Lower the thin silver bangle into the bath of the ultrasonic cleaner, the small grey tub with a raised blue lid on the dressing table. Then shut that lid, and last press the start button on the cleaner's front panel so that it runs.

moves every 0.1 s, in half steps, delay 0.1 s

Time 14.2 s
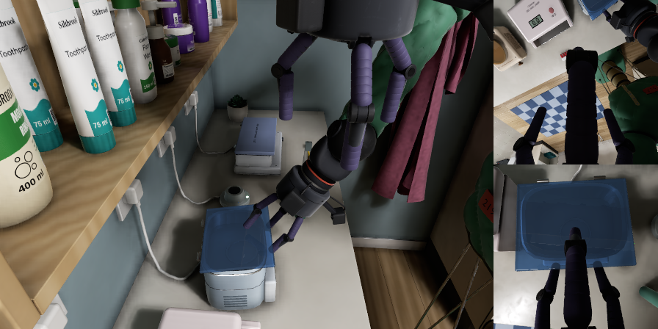C533 R505616366443582499457471586062e594505399 L520536318500600500510500599102e601453292

hold
hold
hold
R521492503
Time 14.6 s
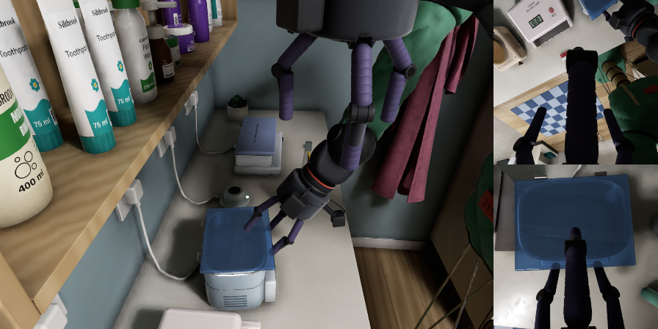C533 R505617366443582499457471586062e594506399 L520536318500600500510500599102e601453292

R542488505
R569484509e539470514
R586484512500500500483e543464517
R590500518e538470520
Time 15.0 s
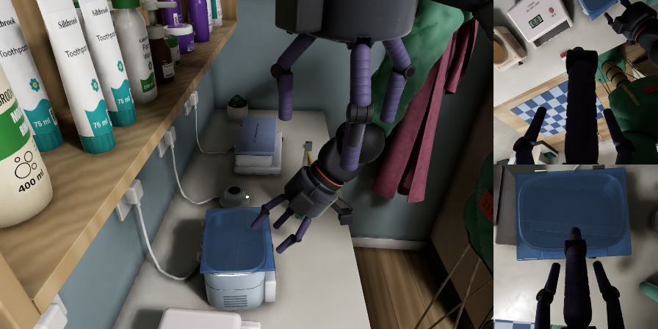C533 R512616367442582499457471586062e600502401 L520536318500600500510500599102e601453292

R582522524500500500460e527492518
R561556529500500500460e506522515
R536580531500500500460e482546512
R511590531500500500470e464560510
